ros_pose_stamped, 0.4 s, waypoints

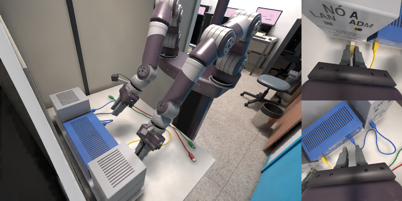R 540 -33 934, 52 -25 -81, -43 -90 0, 24. L 565 174 861, 53 0 -85, 0 -100 0, 13. Base. Camera 773 397 1377, -57 -54 -61, -74 66 11
right_pose: {position: {x: 0.5402, y: -0.0328, z: 0.9338}, orientation: {x: 0.928, y: -0.211, z: 0.298, w: 0.069}}
right_gripper: {position: 0.0244}
left_pose: {position: {x: 0.5646, y: 0.1740, z: 0.8606}, orientation: {x: -0.961, y: -0.002, z: -0.278, w: 0.000}}
left_gripper: {position: 0.0134}
base: {forward: 0.0000, left: 0.0000, turn_left: 0.000}

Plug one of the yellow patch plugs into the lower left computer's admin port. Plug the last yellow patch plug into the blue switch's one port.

right_pose: {position: {x: 0.5393, y: -0.0328, z: 0.9339}, orientation: {x: 0.928, y: -0.211, z: 0.298, w: 0.069}}
left_pose: {position: {x: 0.5784, y: 0.1738, z: 0.8617}, orientation: {x: -0.960, y: -0.002, z: -0.280, w: 0.000}}
left_gripper: {position: 0.0004}
base: {forward: 0.0001, left: 0.0000, turn_left: 0.000}
